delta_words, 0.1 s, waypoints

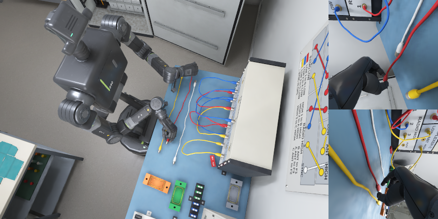R -114 1129 226, -28 64 -72, 91 -5 -40, 10, tips 15 29 124, 15 65 125, 7 43 74, -10 41 66, -22 39 60. L 51 1103 668, 17 64 75, -98 5 18, 2, tips 14 -35 124, 16 -60 126, 7 -44 66, -10 -42 58, -22 -41 53. Base. Camera 1150, -11 93 34, 99 12 0

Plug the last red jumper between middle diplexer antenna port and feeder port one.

R down 7 tipaway 0 close 1t499500500i500500500m500500500r500500500l500500500 L down 1 away 1 close 2t501495499i501505498m500500500r500499499l501500499 B500500500
